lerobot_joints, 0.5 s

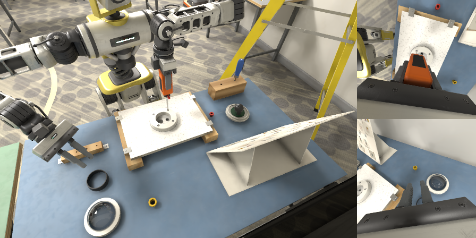R joints 64 91 -66 123 -88 38 -4, 450 -292 198, 63 43 -64, 57 -82 1, 21. L joints 112 30 -89 121 112 -90 -8, 307 65 240, 0 1 -100, 99 -16 0, 42. Torso joints 408. Base. Camera 814 -197 705, -54 34 -77, 53 85 1
{"right_j1.pos": 63.6, "right_j2.pos": 90.8, "right_j3.pos": -65.6, "right_j4.pos": 123.1, "right_j5.pos": -88.1, "right_j6.pos": 38.3, "right_j7.pos": -4.0, "right_grip.pos": 19, "left_j1.pos": 112.0, "left_j2.pos": 29.7, "left_j3.pos": -89.5, "left_j4.pos": 121.5, "left_j5.pos": 112.3, "left_j6.pos": -90.1, "left_j7.pos": -7.7, "left_grip.pos": 38, "t1.pos": 407.5, "forward.pos": 0.0, "left.pos": 0.0, "turn_left.pos": 0.0}

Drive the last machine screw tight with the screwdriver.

{"right_j1.pos": 63.7, "right_j2.pos": 90.6, "right_j3.pos": -65.6, "right_j4.pos": 122.9, "right_j5.pos": -88.1, "right_j6.pos": 38.5, "right_j7.pos": -4.0, "right_grip.pos": 19, "left_j1.pos": 111.2, "left_j2.pos": 29.7, "left_j3.pos": -90.2, "left_j4.pos": 121.9, "left_j5.pos": 111.3, "left_j6.pos": -89.4, "left_j7.pos": -7.6, "left_grip.pos": 29, "t1.pos": 407.0, "forward.pos": -0.1, "left.pos": -0.1, "turn_left.pos": 0.0}
